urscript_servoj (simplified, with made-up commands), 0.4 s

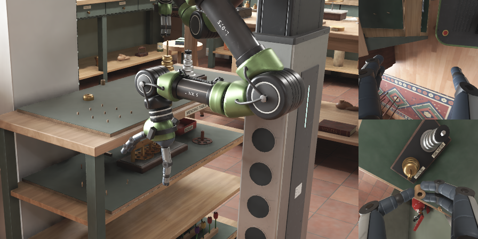R joints 29 47 71 -12 -84 -162, 662 -561 188, -5 7 -100, -66 75 8, 9, tips 0 -14 129, 12 12 130, -12 13 131. L joints -3 -51 143 0 -108 0, 176 213 -7, 39 -1 -92, -92 5 -39, 126, tips 0 75 145, 12 -74 147, -12 -74 147. Torso joints 577. Base. Camera -633 1299 565, 52 -80 -31, -83 -55 3
right: servoj([0.4976, 0.8221, 1.2377, -0.2018, -1.4724, -2.8292])
right: rq_move(236)
right: set_thumb([0.000, -0.014, 0.129])
right: set_index([0.012, 0.012, 0.130])
right: set_middle([-0.012, 0.013, 0.131])
left: servoj([-0.0553, -0.8975, 2.4885, 0.0003, -1.8907, 0.0055])
left: rq_move(0)
left: set_thumb([0.000, 0.075, 0.145])
left: set_index([0.012, -0.074, 0.147])
left: set_middle([-0.012, -0.074, 0.147])
set_torso([0.577])
set_base([0.000, 0.000, 0.0000])

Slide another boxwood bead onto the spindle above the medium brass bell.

right: servoj([0.4904, 0.8182, 1.2516, -0.2071, -1.4816, -2.8266])
right: rq_move(243)
right: set_thumb([0.000, -0.012, 0.128])
right: set_index([0.012, 0.010, 0.129])
right: set_middle([-0.012, 0.011, 0.130])
left: servoj([-0.0208, -0.8981, 2.4860, -0.0071, -1.8874, -0.0305])
set_base([0.000, -0.029, 0.0003])
